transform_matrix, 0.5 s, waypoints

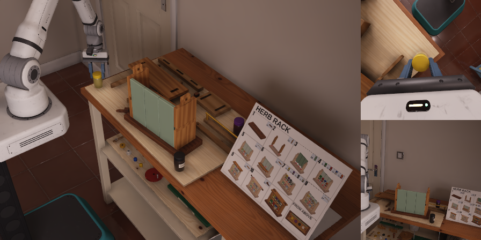R 450 206 70, -14 -17 -98, -78 63 0, 41. Base. Camera -328 -1443 1310, 46 61 -65, 80 -61 0
matrix: -0.613 -0.779 -0.135 0.450 -0.761 0.628 -0.166 0.206 0.214 0.001 -0.977 0.070; gripper: 0.041
base: 0.000 0.000 0.000

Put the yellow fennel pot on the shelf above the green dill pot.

matrix: -0.619 -0.774 -0.133 0.482 -0.757 0.633 -0.163 0.148 0.210 0.000 -0.978 0.137; gripper: 0.031
